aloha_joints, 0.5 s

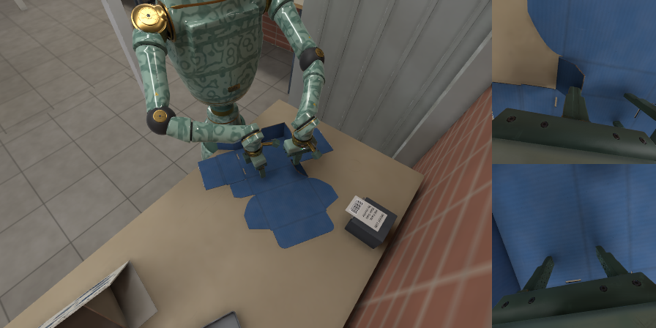R joints 61 25 -86 85 87 -81 5, 455 -78 24, 3 16 -99, 98 -17 0, 80. L joints 66 5 -75 56 90 -100 63, 538 46 65, 1 0 -100, -28 -96 0, 0. Torso joints 386. Base. Camera 917 -411 836, -50 30 -81, 54 84 -2
[1.154, 0.095, -1.312, 0.980, 1.574, -1.737, 1.104, 0.00, 1.068, 0.435, -1.496, 1.488, 1.510, -1.419, 0.084, 0.73, 0.386, 0.000, 0.000, 0.000]

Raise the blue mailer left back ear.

[1.102, 0.230, -1.317, 1.300, 1.597, -1.796, 0.634, 0.35, 1.162, 0.628, -1.548, 2.003, 1.563, -1.607, 0.476, 0.18, 0.387, 0.000, 0.000, 0.000]
